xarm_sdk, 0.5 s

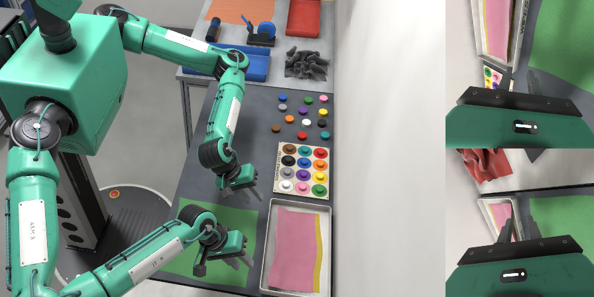R 592 -325 80, 54 0 -84, -84 -1 -54, 33. L 591 -114 81, 54 0 -84, -84 0 -54, 33. Base. Camera 637 -817 1092, -13 65 -75, 98 19 0
right.set_servo_cartesian([592.5, -325.4, 79.8, -147.0, -0.2, -89.3])
right.set_gripper_position(255)
left.set_servo_cartesian([591.0, -114.1, 80.8, -147.3, 0.1, -90.0])
left.set_gripper_position(254)
base.move(0.0, 0.0, 0.0)

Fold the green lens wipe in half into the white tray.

right.set_servo_cartesian([522.0, -331.5, 62.6, -166.6, -0.1, -89.2])
right.set_gripper_position(316)
left.set_servo_cartesian([522.7, -119.6, 62.2, -166.3, 0.0, -90.1])
left.set_gripper_position(316)
base.move(0.1, 0.1, 0.0)
